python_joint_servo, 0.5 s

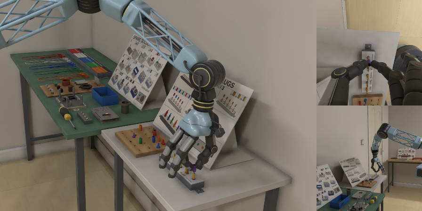R joints -17 64 -53 84 51 62 121, 785 -199 78, -8 -2 -100, -98 -20 8, 6, tips 0 -16 176, 30 95 176, 0 14 178, -30 94 176. Torso joints 527. Camera 367 -1213 676, 26 90 -36, 96 -27 3
arm.servo_j([-0.290, 1.121, -0.927, 1.471, 0.895, 1.086, 2.112])
arm.gripper.move(0.006)
arm.move_thumb(0.000, -0.016, 0.176)
arm.move_index(0.030, 0.095, 0.176)
arm.move_middle(0.000, 0.014, 0.178)
arm.move_ring(-0.030, 0.094, 0.176)
torso.move(0.527)

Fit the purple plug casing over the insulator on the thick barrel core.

arm.servo_j([-0.285, 1.134, -0.915, 1.471, 0.903, 1.070, 2.109])
arm.gripper.move(0.000)
arm.move_thumb(0.000, -0.007, 0.172)
arm.move_index(0.030, 0.096, 0.176)
arm.move_middle(0.000, 0.001, 0.172)
